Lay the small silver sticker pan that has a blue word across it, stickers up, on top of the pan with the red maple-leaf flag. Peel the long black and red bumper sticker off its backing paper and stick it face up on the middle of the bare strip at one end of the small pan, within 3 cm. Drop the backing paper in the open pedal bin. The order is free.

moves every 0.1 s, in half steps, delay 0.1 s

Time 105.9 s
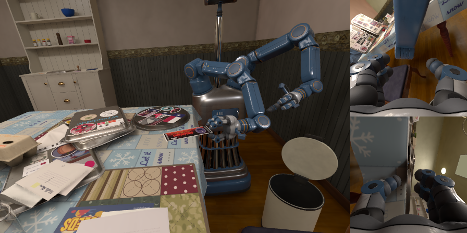C522 R533581408402498482502400500027t500473616i515522617m485524617e580533477 L615569436410528466488559580062t500543616i515459618m485459618e671492500

Lt500487500i500512500m500512500
Ri500502500 Lt500495499i500505499m500505499
R500500500 Lt500497499i500503499m500503499
Rt500499500i500502500m500501500 Lt500497499i500503499m500503499
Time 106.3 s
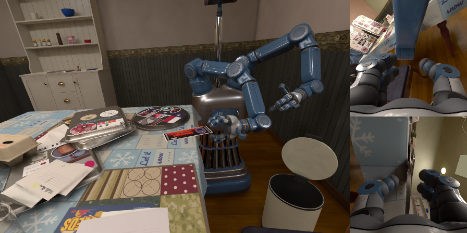C522 R534581408402498482502400500035t500470616i515528617m485528617e581533477 L615570435410528466489559580037t500530616i515471618m485471618e671493500

Rt500492504i500509503m500509503 Lt500490497i500507498m500507498
Rt500477505i500519504m500520504 Lt500485494i500512496m500512496
Rt500465502i500532502m500532502 Lt500484493i500513495m500513495
Rt500468497i500532498m500532498 Li500511496m500511496
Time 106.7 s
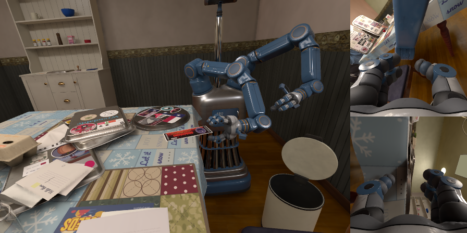C522 R534581408402498482502400500059t500457620i515539621m485540621e580533477 L615570435410528466489559580019t500520612i515479615m485479615e671493500

Ri500526496m500526496
Rt500487495 Lt500498499
hold
hold
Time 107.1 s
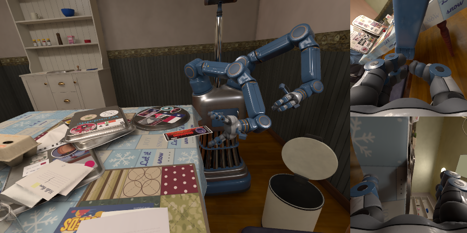C522 R534581408402498482502400500115t500430616i515568618m485568618e580533477 L615570435410528466489559580003t500512609i515487612m485487612e671493500

Lt500513507i500489505m500489505
Lt500515507i500487505m500487505
Li500489505m500489505
R500498500t500501501i500499500m500499500
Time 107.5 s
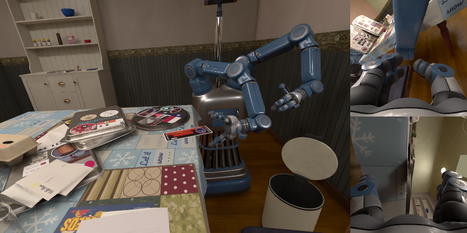C522 R534581408402498482502400500115t500428615i515570618m485570618e580533477 L615570435410528466489559580021t500522614i515479616m485479616e671493500

R500484500501498495500t500508501i500493500m500493500 Li500497501m500497501
R500466500502496485500t500513501i500489500m500489500
R503446501504496476500i500490499m500490499e508410516
R504432502508496470500t500509499i500490499m500491499e499390522
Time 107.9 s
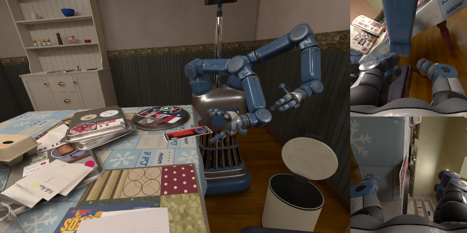C522 R534576407402506480494400499102t500436617i515561618m485562618e581526478 L615570435410528466489559580030t500527616i515475617m485475617e671493500

R504426502508494467500t500509499i500490499m500490499e484378524
R501426502507494465500t500510499i500489499m500489499e470382525 L499498503497500499500
R496432500507494465500t500511499i500488498m500488498e460394522 L491500501492500498500
R490444499507494465500t500511496i500487495m500488495e450408518 L481502495485502498500
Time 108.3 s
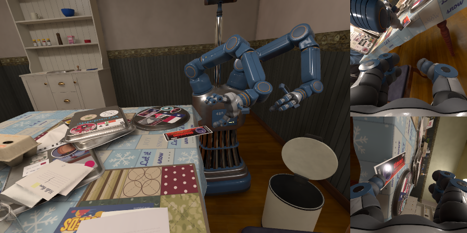C522 R534559408408532477469405492080t500447616i515550617m485550617e578501483 L615570436410528466489561579030t500527616i515475617m485475617e671493500

R476468496510496466500t500512494i500487493m500487493e441428507 L472504491476504498500
R461492493510500466500t500513493i500489494m500489494e434448495 L463506489467504496500
R451506492510502466500t500503500i500498500m500498500e428460489 L459506490465506496500
R449510493510500466500t500500499i500499499m500499499e426468489 L457504491465506496500
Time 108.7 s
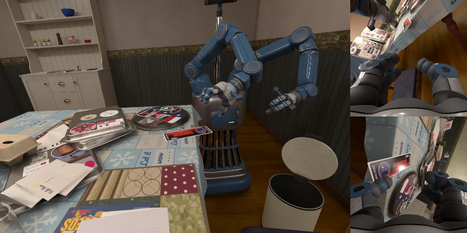C522 R529554407419554477448416486055t500460611i515537611m485537611e566484485 L609570434410523464492573567030t500527616i515475617m485475617e672496498

R451510492510500466500t500503498i500498499m500497499 L459504490463506497500
R451510492509500464500t500503498i500498499m500497499 L459506490463506497500
R450510490509500464500t500500499i500500499m500499499 L459506490465504496500
R449510493510500466500t500499500 L459504490465504496500
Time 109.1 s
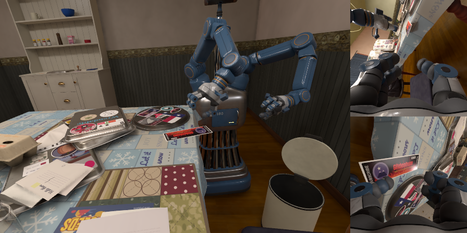C522 R517557405439577483426436480049t500463609i515535610m485535610e548478482 L598572431408515463498591542030t500527616i515475617m485475617e673504495

R449510493510500466500t500503499i500498499m500498499e407498488 L459504490463506497500
R449512493510500466500t500503498i500498499m500499499e402506489 L459506490463506497500
R448512491509500464500t500503499m500498499e406514491 L453508488465506496500
R451510492509500464500t500500499m500499500e412524490 L447506485465506496500
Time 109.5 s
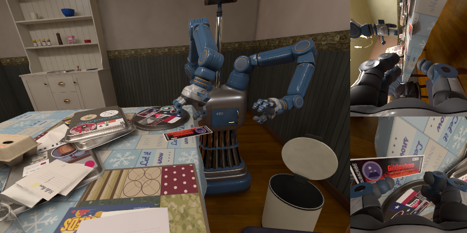C522 R507559403458590489413456476047t500464609i515534610m485534610e528478480 L590573429407508463501598518030t500527616i515475617m485475617e672512491

R449510493510500466500t500501500e417532489 L436508482477502497500
R449512493510500466500e420542487 L423510481493500500500
R451514492510500466500e426552486 L415510479
R451516492508500467500e432562485 L409510477500500500500
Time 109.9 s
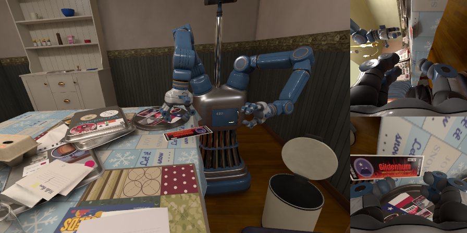C522 R494562401487599497405486474045t500465608i515533609m485533609e509485478 L573576425406503465503600501030t500527616i515475617m485475617e667521484

R462534495505500474500e446562484 L407512477
R476556498504500484500t500499500e460558487 L406512475
R488558500503500493500e471546490 L406512475
R496548500e480532493 L407512477
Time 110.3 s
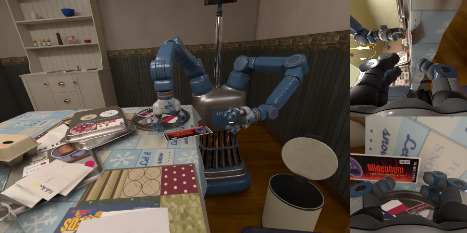C522 R487571400504600501404504473045t500465608i515533609m485533610e497498475 L552578419406503465503600501030t500527616i515475617m485475617e655529476

R500526500 L424508482
L448506487
R501500502 L474502492
L492500498
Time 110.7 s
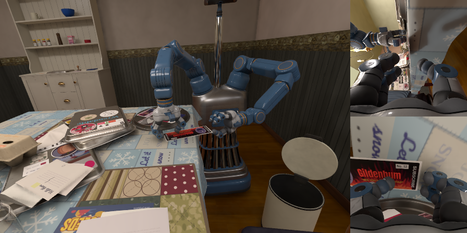C522 R487576400504600501404504473046t500465608i515533609m485533610e494503474 L538580416406503465503600501030t500527616i515475617m485475617e642536471

R500498500
hold
hold
hold
R507502503499500498500 L493500497t500497500i500503500m500503500
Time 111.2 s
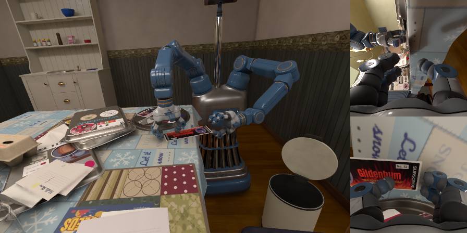C522 R487576400504600501404504473046t500465608i515533609m485533610e494503474 L537580415406503465503600501030t500527616i515475617m485475617e641536471

R512504504 L485500495t500497499i500503499m500503499
R507504503 L477500493t500499500i500502500m500502500
L473500490t500498499i500502499m500502499
L472500489t500494498i500505498m500505498
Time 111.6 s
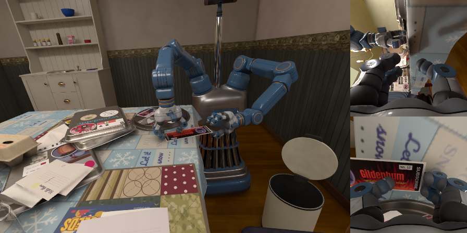C522 R488577400504600501404504473046t500465608i515533609m485533610e494502474 L534581414406503465503600501026t500525615i515477617m485477617e638537470

L474500488t500500501i500501500m500501500
L479500492502498499500t500498499i500502499m500502499
L485500495t500502501i500498501m500498501e481496495
L492498498e489496497
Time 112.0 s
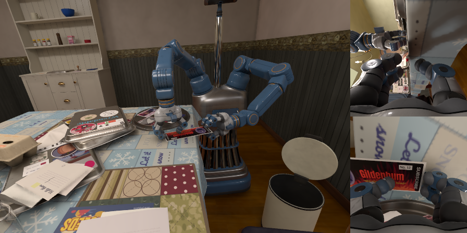C522 R488577400504600501404504473046t500465608i515533609m485533610e494502474 L528581412407504465503600501021t500523615i515479616m485479616e633538469

hold
Lt500501501i500499501m500499501
hold
Lt500498500i500502500m500502500
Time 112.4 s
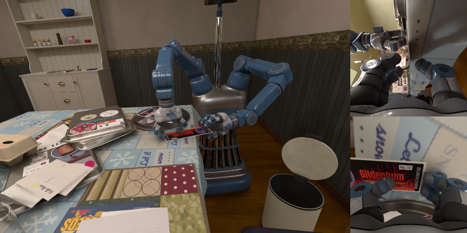C522 R488577400504600501404504473046t500465608i515533609m485533610e494502474 L527581411407504464503600502025t500524616i515477617m485477617e631538468

Lt500495500i500505500m500505500
hold
Lt500495500i500505500m500505500
Lt500495500i500505500m500505500
Lt500495500i500505500m500505500
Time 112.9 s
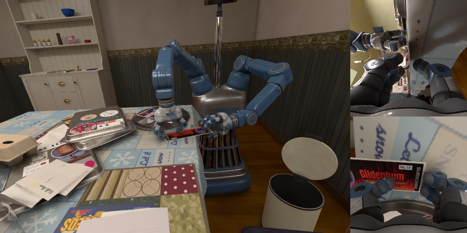C522 R488577400504600501404504473046t500465608i515533609m485533610e494502474 L527581411407504464503600502015t500519616i515482618m485482618e632538468

Lt500495500i500506502m500506502
Lt500495500i500507502m500507502
Lt500495500i500508501m500508501
Lt500495500i500508499m500508499
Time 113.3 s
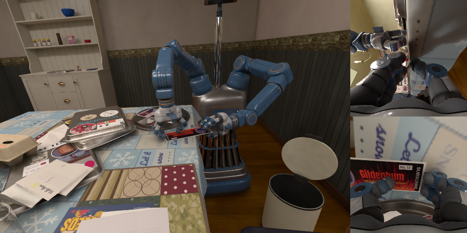C522 R488577400504600501404504473046t500465608i515533609m485533610e494502474 L527581411407504464503600502004t500514616i515487620m485487620e632538468

Lt500498500i500504499m500504499
Lt500496497i500505498m500505498
Lt500490493i500510495m500510495
Lt500485489i500515492m500514492
hold
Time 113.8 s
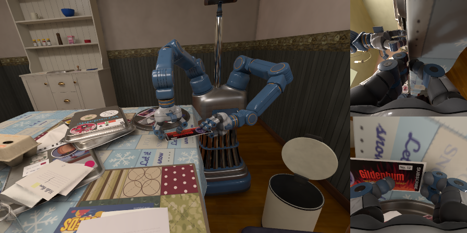C522 R488577400504600501404504473046t500465608i515533609m485533610e494502474 L527581411407504464503600502000t500511616i515492620m485492620e632538468

Lt500486489
hold
R500498500
R502498499496502498500e487498510 Li500512493
R501496497489508497500e475490517
R499496494484514496500
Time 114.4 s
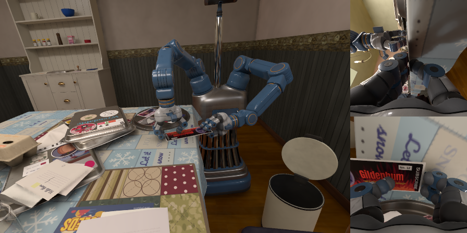C522 R488577400505600500404504474046t500465608i515533609m485533610e493502475 L527581411407503464503600502000t500510615i515493619m485493619e632538468

R499496491480516493500e472482526
R501494490478516494500e466484529
R501494490478516494500e469484530
R502494492478516494500e474484527
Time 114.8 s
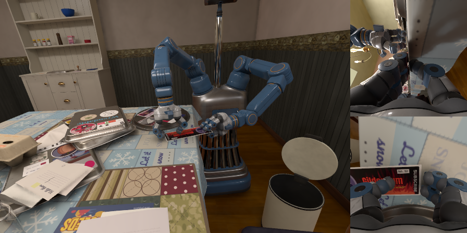C522 R488576398507599484401505485046t500465608i515533609m485533610e487498480 L527581411407503464503600502000t500510615i515493619m485493619e632538468

R502494492478516494500
R500496493478516494500
R499496491478516494500
R500496493483512494500
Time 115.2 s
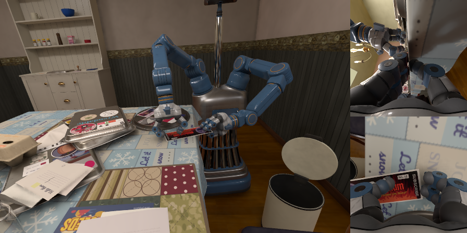C522 R489575396508594467400507496046t500465608i515533609m485533610e483494486 L527581411407503464503600502000t500510615i515493619m485493619e632538468

R500498496489508497500
R499500498493504500500
R500504500497502499500
R498508501
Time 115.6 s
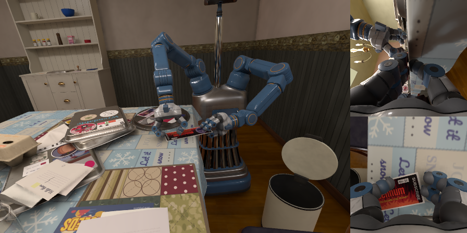C522 R489575395508590457400510502046t500465608i515533609m485533610e482492488 L527581411407503464503600502000t500510615i515493619m485493619e632538468

R500510500
R501508502m500501500
R503508501
hold
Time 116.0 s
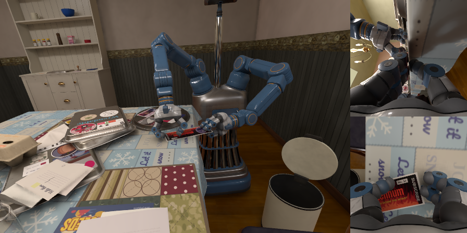C522 R488576395508590457400510503046t500465608i515533609m486532609e482492488 L527581411407503464503600501000t500510615i515493619m485493619e632538468

hold
R502508499m498502502
R503510501
R505510501
R509510504m498502503
R514510503m497502503
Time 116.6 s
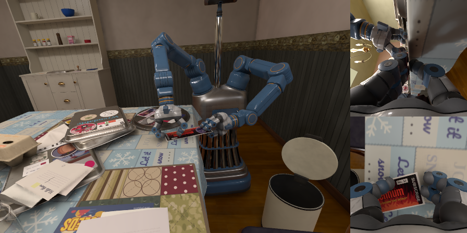C522 R489576395507590457400509503046t500465608i515533609m486533608e482492487 L527581411407503464503600501000t500510615i515493619m485493619e632538468

R514510503
R514510503m496501503
R514512503
R514512503m495498502 L500500500
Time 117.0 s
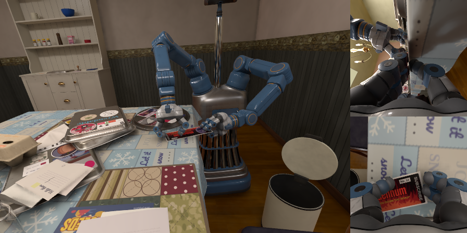C522 R490576396507590457400508502048t500465608i515533609m487536609e483491488 L527581412407503464503600501000t500510615i515493619m485493619e632538469

hold
Rm494496501
Rm494495501
Rm493494500
R510514501m493493500
R513514502
R511514503503500486500m492492500
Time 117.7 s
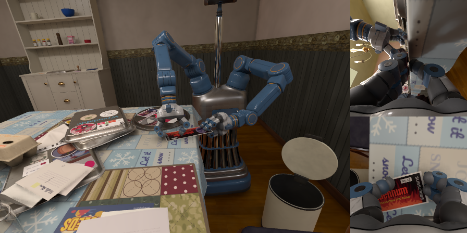C522 R491575396506590457400508502048t500465608i515533609m487538610e483491488 L527581412407503464503600501000t500510615i515493619m485493619e632538469

R508512502507500477500m492491499
R504512502509500472500m491491499e458550504
R504512502509500472500m491491499e453558507
R505512501509500472500m491491498e460560503
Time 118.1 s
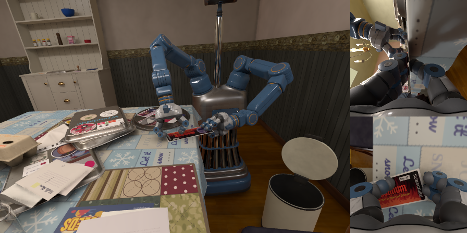C522 R490575396516590460402519503047t500465608i515533609m487536610e478496489 L528581412407504464503600501000t500510615i515493619m485493619e632538469

R505512501509500472500m490491498e468558501
R508512502508500474500e477548500
R509512504507500480500m490492498e483538499
R511514503506500483500m489491498e487534501
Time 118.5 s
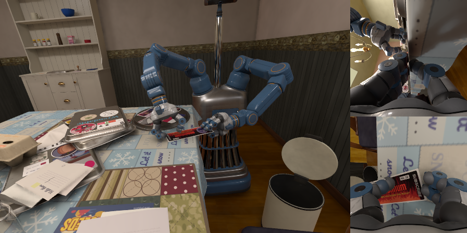C522 R489574395530588464406534504047t500465608i515533609m487535610e472505489 L528581412407504464503600501000t500510615i515493619m485493619e632538469

R509514504503500482500m489491497e487532501
R511514503503500482500m489491497e488532500
R511514503506502483500m488491497e489536497
hold
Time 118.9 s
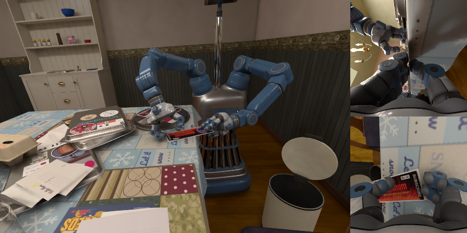C522 R488573395537586466409541504046t500465608i515533609m486534610e470510489 L528581412407504464503600501000t500510615i515493619m485493619e632538469

Rm489492497
hold
R514516503m489492496
Rm489493497
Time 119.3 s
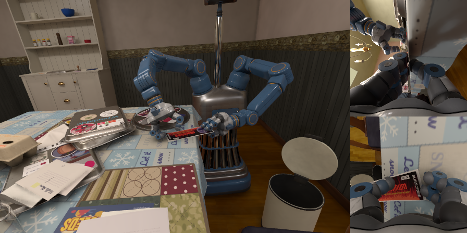C522 R488573395539586467410543505046t500465608i515533609m485532609e470512489 L528581412407504464503600501000t500510615i515493619m485493619e632538469

R514516503502500492500
Rm490495498
R513512502
R511510503m490496499
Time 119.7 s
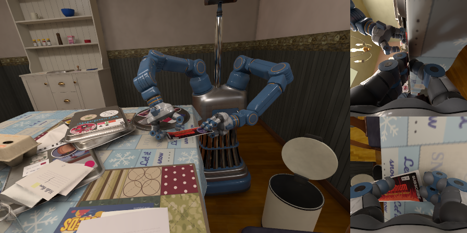C522 R488573395539586467410543505045t500465608i515533609m484531608e470512489 L528581412407504464503600501000t500510615i515493619m485493619e632538469

R508506502
R505500501m492497499
R504496500m492497499
R504492500m493498499
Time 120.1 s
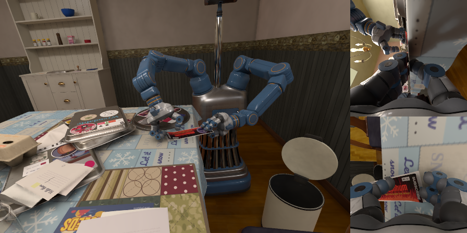C522 R488573395540586467410544505045t500465608i515533609m481531609e470512489 L528581411407504464503600502000t500510615i515493619m485493619e632538469

R507490500496498500500
R509492504489494509500m497498499
R511494507485492514500m499498500
R512496509486492515500m500498500
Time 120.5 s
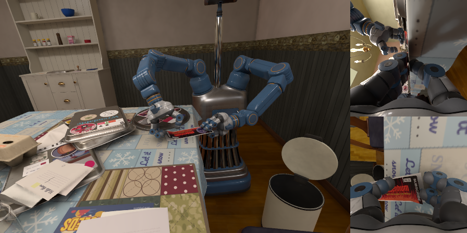C522 R488571395538585465409542501046t500465608i515533609m477532609e469511490 L528581411407504464503600502000t500510615i515493619m485493619e632538469

R511498507488492512500m501498500
R510498505491494508500m501498500
R509496504494498506500m502498499
R511492503m502497499
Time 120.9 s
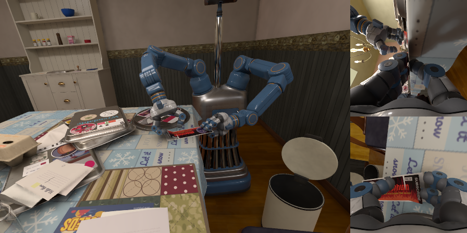C522 R490570396532585459406532493046t500465608i515533609m478533609e468506494 L528581412407504464503600502000t500510615i515493619m485493619e632538469

R514490503501496502500m503497499
R516490504505492504500m503498500
R517494506509488511500
R517498506510484517500m503499501
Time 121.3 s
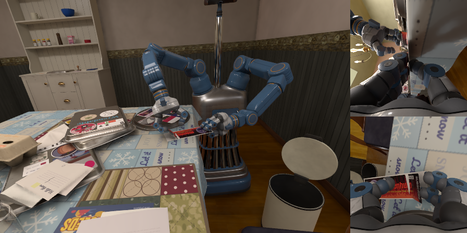C522 R492568397530587460405528490046t500465608i515533609m481532609e469503494 L527581412407504464503600501000t500510615i515493619m485493619e632538469

R517500506510484520500m504500501
R516500507508486521500m502502500
R517502509507486524500m501502500
R517504509507486524500
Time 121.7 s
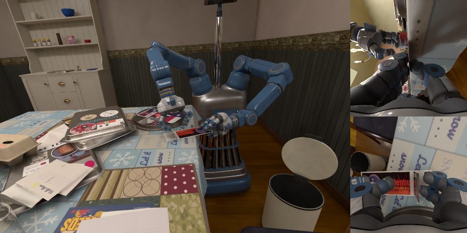C522 R495568398523592469403517482045t500465608i515533609m485532609e474500490 L527581411407503464503600501000t500510615i515493619m485493619e632538469

R513504506505490520500
R508502505503494517500
R504500502501496509500
R501500502501498502500
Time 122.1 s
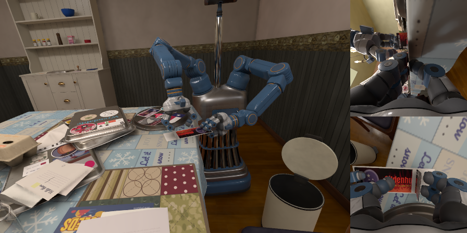C522 R498569399508596475404501473046t500465608i515533609m485533609e479497487 L527581411407503464503600501000t500510615i515493619m485493619e632538469

hold
hold
hold
hold
R499504503504500502500t500504500i500496500m500496500
